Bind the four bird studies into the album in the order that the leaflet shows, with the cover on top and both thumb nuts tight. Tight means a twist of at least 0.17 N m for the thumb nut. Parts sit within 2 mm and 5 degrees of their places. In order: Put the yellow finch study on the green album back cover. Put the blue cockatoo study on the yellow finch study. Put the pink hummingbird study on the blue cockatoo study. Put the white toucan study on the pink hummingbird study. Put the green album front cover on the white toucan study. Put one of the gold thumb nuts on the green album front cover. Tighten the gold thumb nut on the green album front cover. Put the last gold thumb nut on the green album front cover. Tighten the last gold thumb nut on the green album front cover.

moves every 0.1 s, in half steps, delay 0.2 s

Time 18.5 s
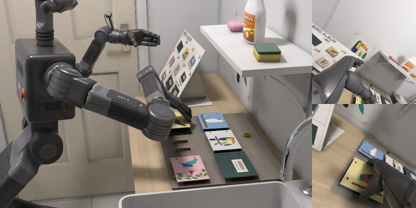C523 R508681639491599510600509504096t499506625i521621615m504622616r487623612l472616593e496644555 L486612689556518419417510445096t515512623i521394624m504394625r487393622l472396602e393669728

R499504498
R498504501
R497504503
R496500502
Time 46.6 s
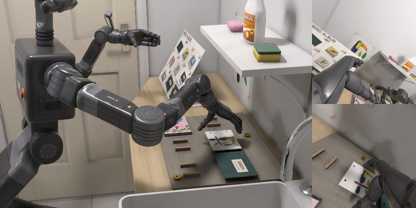C523 R553676600491599510599508511096t515475615i521620616m504620617r487620613l472617592e488633527 L486612689556518419417510445096t515512623i521394624m504394625r487393622l472396602e392669728

hold
R498498501
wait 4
R496496502
hold
hold
hold
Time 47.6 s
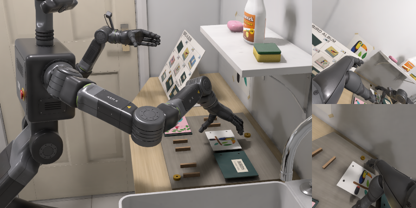C523 R554677600492599510599507510096t515475615i521620616m504620617r487620613l472617592e488633527 L486612689556518419417510445096t515512623i521394624m504394625r487393622l472396602e392669728

R498502501
R496508502
R494520502
R494528500
R496530500
R497524499
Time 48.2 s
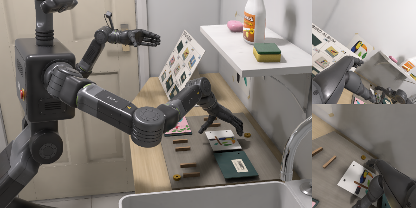C523 R553678600492599510599507510096t515475615i521620616m504620617r487620613l472617592e488634527 L486612689556518419417510445096t515512623i521394624m504394625r487393622l472396602e392669728

R498516501
R498508501
hold
hold
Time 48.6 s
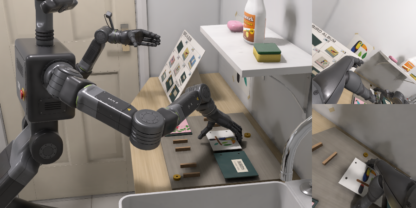C523 R553685600492599510599507511096t515475615i521620616m504620617r487620613l472617592e487636527 L486612689556518419417510445096t515512623i521394624m504394625r487393622l472396602e392669728

hold
Rt499500501
Rt500505504
Rt499506504
Rt495509504
Rt492510504
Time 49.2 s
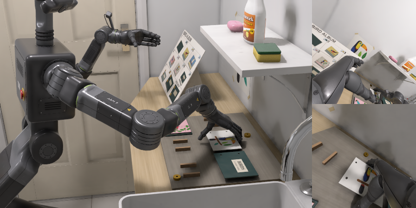C523 R553685600492599510599507510096t514475616i521620616m504620617r487620613l472617592e487636527 L486612689556518419417510445096t515512623i521394624m504394625r487393622l472396602e392669728

Rt493509503
Rt494510503
Rt493512502
R498498501t494511502
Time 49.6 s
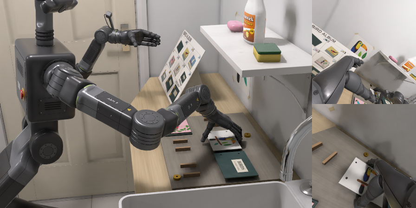C523 R553685600492599510599507510096t508485621i521620616m504620617r487620613l472617592e487636527 L486612689556518419417510445096t515512623i521394624m504394625r487393622l472396602e392669728

Rt496511502
Rt499511502
Rt500511502
Rt500511501
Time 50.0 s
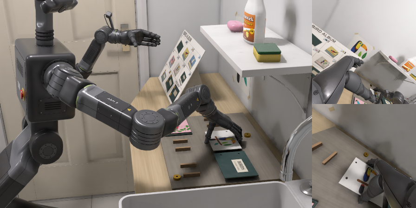C523 R553685600492599510599507510096t500499624i521620616m504620617r487620613l472617592e487636527 L486612689556518419417510445096t515512623i521394624m504394625r487393622l472396602e392669728

Ri499498500
hold
Rt500507501i499497501
Ri500497502r500498501
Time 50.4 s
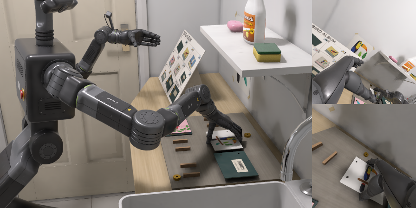C523 R553685600492599510599507510096t500505625i522622615m504621617r487621613l472617592e487636527 L486612689556518419417510445096t515512623i521394624m504394625r487393622l472396602e392669728

hold
hold
R497494499
R498488501
R496476502
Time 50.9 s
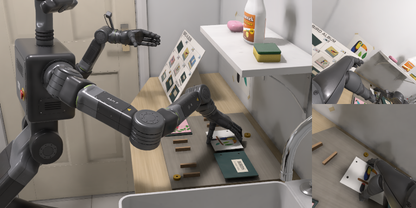C523 R553685600492599510599507510096t499504625i521621615m504621617r487621613l472617592e487636527 L486612689556518419417510445096t515512623i521394624m504394625r487393622l472396602e392669728

R490466506
R475460517
R453462532
R430470551500502500500e509494511
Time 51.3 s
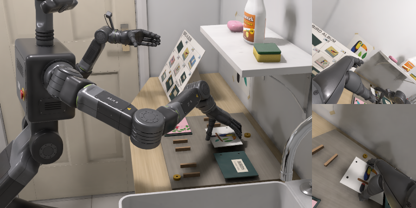C523 R552681600492599510599507510096t499504625i521621615m504621617r487621613l472617592e487635527 L486612689556518419417510445096t515512623i521394624m504394625r487393622l472396602e392669728

R412480565
R403490570499500503500
R400496572
R400500572499500503500
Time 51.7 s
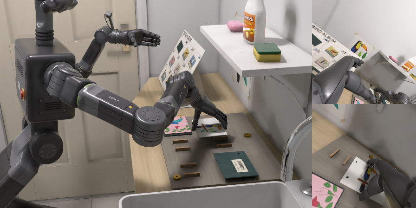C523 R538676611492599510599507509096t499504625i521621615m504621617r487621613l472617592e489634529 L486612689556518419417510445096t515512623i521394624m504394625r487393622l472396602e392669728

R403504568
R413510562e517522558
R430516551e514518548
R455516532
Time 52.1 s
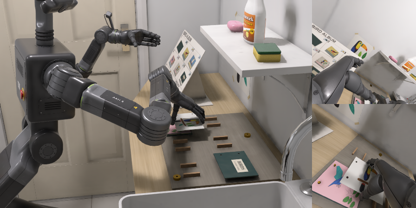C523 R518676625491599510599508509096t499504625i521621615m504621617r487621613l472617592e492639538 L486612689556518419417510445096t515512623i521394624m504394625r487393622l472396602e392669728

R475514517501500502500
R489508505
R496504502
hold
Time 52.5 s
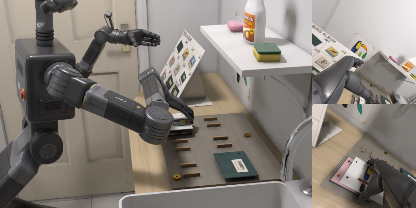C523 R510680631491599510599508509096t500504625i521621615m504621617r487621613l472617592e494642546 L486612689556518419417510445096t515512623i521394624m504394625r487393622l472396602e393669728

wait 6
R499498498
hold
R499498498
hold
hold
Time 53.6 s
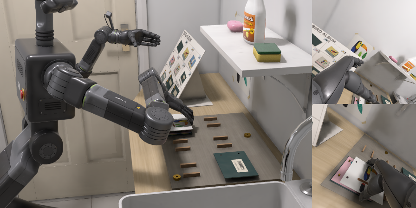C523 R510680631491599510599509509096t500504625i521621615m504621617r487621613l472617592e494643546 L486612689556518419417510445096t515512623i521394624m504394625r487393622l472396602e393669728

R499498503
R497498508
R496498517
R496500521500498500500
R498502522
R497502519
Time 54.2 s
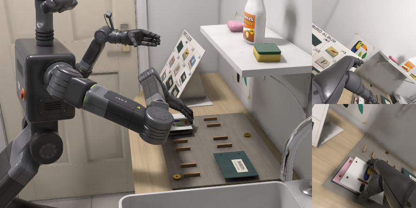C523 R510680633491599510599509509096t500504625i521621615m504621617r487621613l472617592e494643548 L486612689556518419417510445096t515512623i521394624m504394625r487393622l472396602e393669728

R497502514
R499502507
R499504503
R497504499
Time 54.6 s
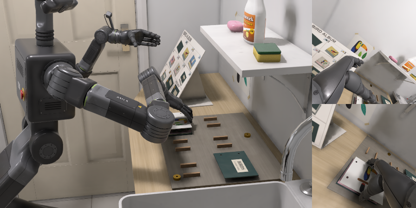C523 R509681637490599510599509510096t500504625i521621615m504621617r487621613l472617592e495644551 L486612689556518419417510445096t515512623i521394624m504394625r487393622l472396602e393669728

R497506499
R499506498
R498504501
R497502503
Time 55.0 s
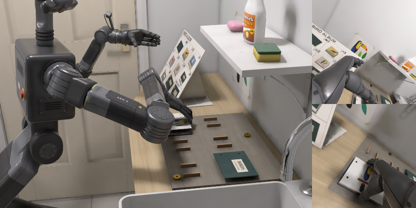C523 R509682637490599510599509510096t500504625i521621615m504621617r487621613l472617592e494645552 L486612689556518419417510445096t515512623i521394624m504394625r487393622l472396602e393669728

R496500502
R498500496
R501500493
R503500492
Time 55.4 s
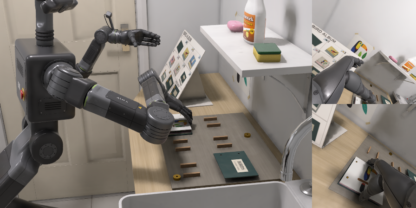C523 R509683638490599510599509510096t500504625i521621615m504621617r487621613l472617592e494645552 L486612689556518419417510445096t515512623i521394624m504394625r487393622l472396602e393669728

hold
R499500498
R496504502
R497506503
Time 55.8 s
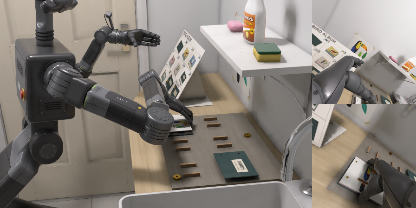C523 R510684637490599510599509510096t500504625i521621615m504621617r487621613l472617592e494645551 L486612689556518419417510445096t515512623i521394624m504394625r487393622l472396602e393669728

R496506502
R498504501
hold
hold
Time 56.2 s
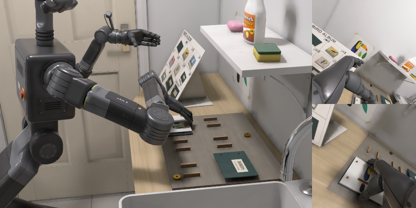C523 R510685637490599510599509510096t499504625i521621615m504621617r487621613l472617592e494646551 L486612689556518419417510445096t515512623i521394624m504394625r487393622l472396602e393669728

hold
Rt500504501i500499501m500499501r500499500
R497500499t500501500i500500501m500500501r501500500
Rt500499500i500501499m500501499r500501499l500501499
Rt500499500i500501498m500502498r500502499l499502498
R499496498t500498499i500502497m500503497r500503498l499503497
R499492498t500497499i500503497m500503497r500503497l499503497
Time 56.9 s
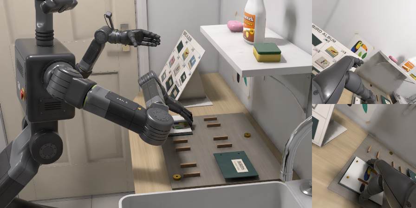C523 R510685637491599510599508510096t499503624i521622615m504622616r487622613l472617592e494646552 L486612689556518419417510445096t515512623i521394624m504394625r487393622l472396602e393669728

R499482498t505483495i500506495m500507494r500506494l498506494
R499472498t510477493i500503498m500504497r500503497l499504495
R503460492t510478493i500499501m500501500r501500500l500502498
R510454483t508486495i500496504m500496503r500497503l501499502
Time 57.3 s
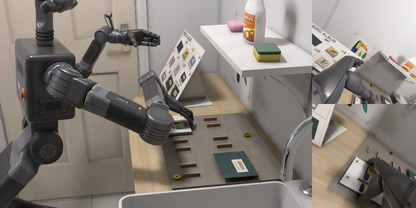C523 R510684637490599510599509510096t500498623i521626611m504626612r487626609l470621588e494646551 L486612689556518419417510445096t515512623i521394624m504394625r487393622l472396602e393669728

R523456460t506493497i500495504m500495504r500496504l501498503e502468462
R535466438t505497498i500495503m500495503r500495503l501497504e494466438
R548478417i500495503m500496503r500496503l501497504e481468417
R556488405i500497502m500496503r500497502l501496504
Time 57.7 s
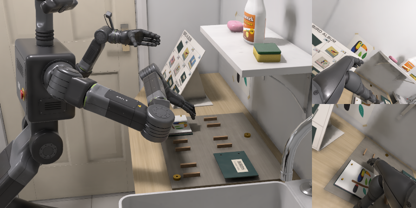C523 R512676634490599510599509510096t512476616i521624613m504625613r487625610l470622587e495642548 L486612689556518419417510445096t515512623i521394624m504394625r487393622l472396602e393669728

R560494399l501496504
R563498396
R560498399t500499500
R561498397501500497500
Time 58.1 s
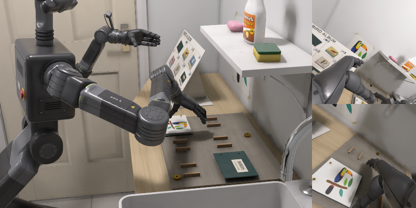C523 R521674618490599510599509510096t515475615i521620616m504621616r487621613l472617592e489636531 L486612689556518419417510445096t515512623i521394624m504394625r487393622l472396602e392669728

R559496398
R559496398
R562496399499500498500
R562498399
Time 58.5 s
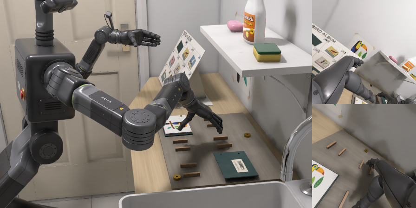C523 R535674595491599510599508511096t515474615i521619616m504620617r487620613l472616594e480630516 L486612689556518419417510445096t515512623i521394624m504394625r487393622l472396602e393669728

R561498397
R559500398
R554504406e488482486
R547508420499500498500
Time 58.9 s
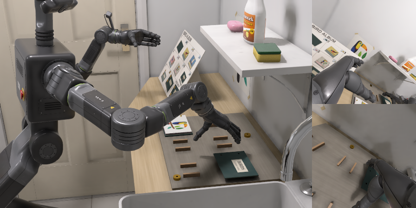C523 R548674574491599510599508511096t515474615i521619616m504620617r487620613l472616594e474626509 L486612689556518419417510445096t515512623i521394624m504394625r487393622l472396602e393669728

R533510443
R519512466
R507508486
R501502497
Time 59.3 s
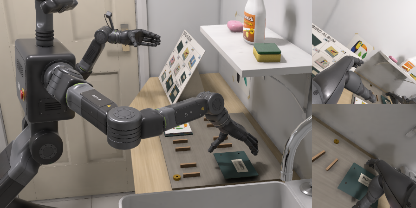C523 R558676557491599510599508511096t515474615i521619616m504620617r487620613l472616594e472623506 L486612689556518419417510445096t515512623i521394624m504394625r487393622l472396602e393669728

hold
hold
hold
hold
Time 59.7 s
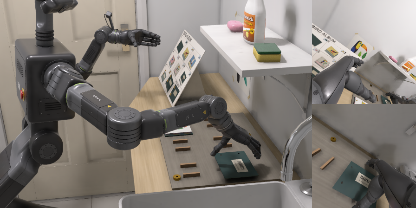C523 R559677556491599510599507511096t515474615i521619616m504620617r487620613l472616594e472624507 L486612689556518419417510445096t515512623i521394624m504394625r487393622l472396602e393669728

hold
hold
R497496503
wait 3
R496502502
R492508501499500498500
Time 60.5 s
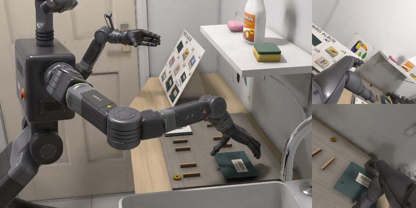C523 R559677556492599510599507511096t515474615i521619616m504620617r487620613l472616594e472624507 L486612689556518419417510445096t515512623i521394624m504394625r487393622l472396602e393669728

R490518502
R490526502501502497500
R492530501
R496526500
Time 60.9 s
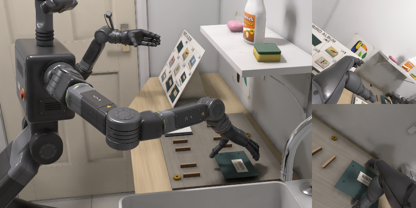C523 R558680556492599509599507511096t515474615i521619616m504620617r487620613l472616594e472624506 L486612689556518419417510445096t515512623i521394624m504394625r487393622l472396602e393669728

R498518501
R498508501
R498502501
hold
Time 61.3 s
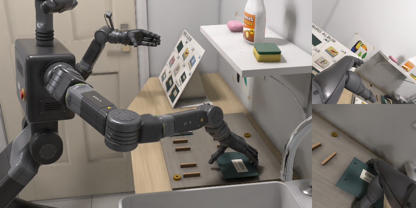C523 R558685556493599510599506510096t515474615i521619616m504620617r487620613l472616594e471625506 L486612689556518419417510445096t515512623i521394624m504394625r487393622l472396602e393669728

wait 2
Rt496502502
Rt497507504
Rt496508504
Rt494510504
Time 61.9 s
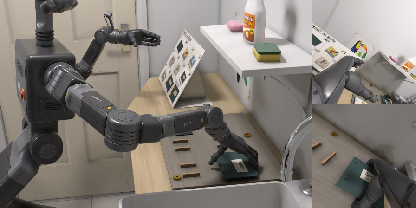C523 R558685556493599510599506510096t514474616i521619616m504620617r487620613l472616594e471625506 L486612689556518419417510445096t515512623i521394624m504394625r487393622l472396602e393669728

Rt494509503
Rt495508503
Rt496510503
Rt496510502
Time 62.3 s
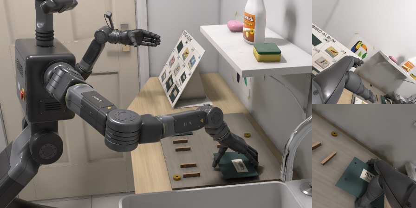C523 R558685556493599510599506510096t507486621i521619616m504620617r487620613l472616594e471625506 L486612689556518419417510445096t515512623i521394624m504394625r487393622l472396602e393669728

Rt494511502
Rt495511502
Rt498511502
Rt498511502
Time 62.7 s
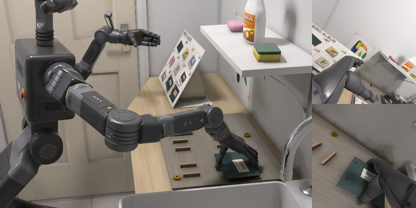C523 R558685556493599510599506510096t501495623i521620615m504620617r487621613l472616594e471625506 L486612689556518419417510445096t515512623i521394624m504394625r487393622l472396602e393669728

Rr500498501
R498498501t499508501i500497501
R498496501t500508501
R496488502i499497501
R497476503
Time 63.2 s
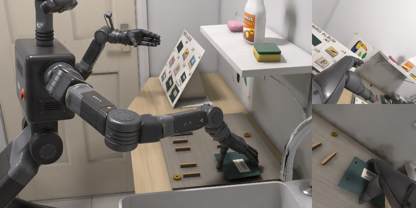C523 R558685556493599510599506510096t499497623i521621615m504621617r487622612l472616594e471625506 L486612689556518419417510445096t515512623i521394624m504394625r487393622l472396602e393669728

R492466512
R484460524
R471460545
R457468568
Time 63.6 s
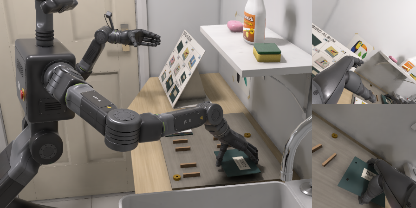C523 R557682557493599510599506510096t498498623i521621615m504621617r487622612l472616594e471624506 L486612689556518419417510445096t515512623i521394624m504394625r487393622l472396602e393669728

R444480590499500503500
R437488600
R433494606
R433496606e530520531
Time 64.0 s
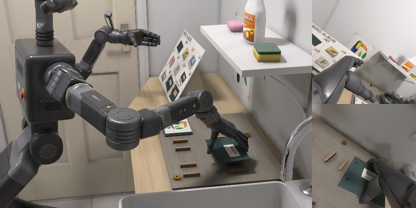C523 R551677567493599510599506510096t498498623i521621615m504621617r487622612l472616594e472624507 L486612689556518419417510445096t515512623i521394624m504394625r487393622l472396602e393669728

R431498606501498502500e537522543
R433496606e540526550
R432498604e543534562
R433498606e547534572
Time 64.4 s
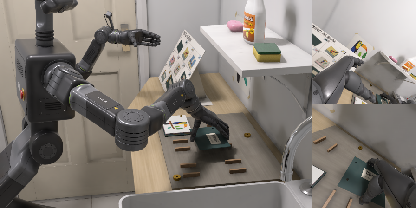C523 R537676590492599510599507510096t498498623i521621615m504621617r487622612l472616594e478629513 L486612689556518419417510445096t515512623i521394624m504394625r487393622l472396602e393669728

R433500606499500503500
R434498603
R438504595
R445510586
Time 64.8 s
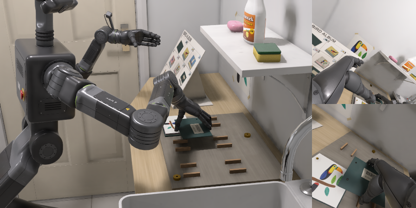C523 R524676612491599510599508510096t498498623i521621615m504621617r487622612l472616594e487635527 L486612689556518419417510445096t515512623i521394624m504394625r487393622l472396602e393669728

R458516565
R473516539
R485512517e503504518
R493508505
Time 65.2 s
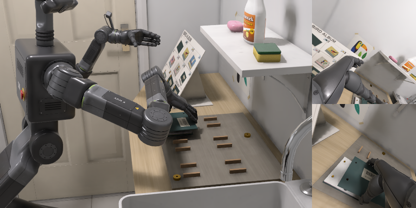C523 R513678629491599509599508510096t499498623i521621615m504621617r487622612l472616594e493642544 L486612689556518419417510445096t515512623i521394624m504394625r487393622l472396602e393669728

hold
hold
hold
hold
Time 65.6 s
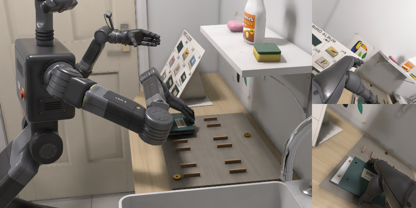C523 R511680631491599509599508510096t499498623i521621615m504621617r487622612l472616594e493643546 L486612689556518419417510445096t515512623i521394624m504394625r487393622l472396602e393669728

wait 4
R499498498
hold
R499498498
hold
hold
R499498503500502500500
R497498508
R496500517499504498500
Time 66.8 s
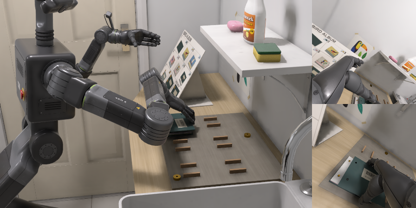C523 R511680631491599509599508510096t498498623i521621615m504621617r487622612l472616594e493643546 L486612689556518419417510445096t515512623i521394624m504394625r487393622l472396602e393669728

R497502523498504496500
R497504523500504496500
R498504520500504496500
R497506514
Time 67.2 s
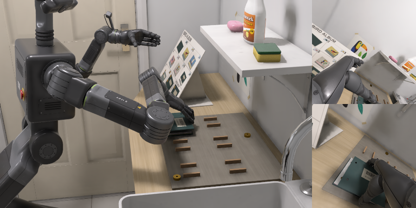C523 R511681635492599509599507507096t498498623i521621615m504621617r487622612l472616594e494644549 L486612689556518419417510445096t515512623i521394624m504394625r487393622l472396602e393669728

R497504508
R496504502
R498504501
R499506498
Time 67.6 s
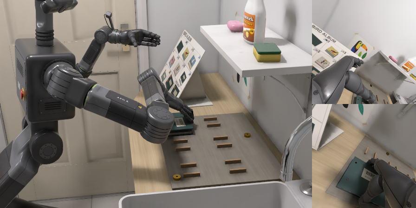C523 R511682637494599509600506506096t498498623i521621615m504621617r487622612l472616594e494645553 L486612689556518419417510445096t515512623i521394624m504394625r487393622l472396602e393669728

R497506499
R498504501
R497502503
hold
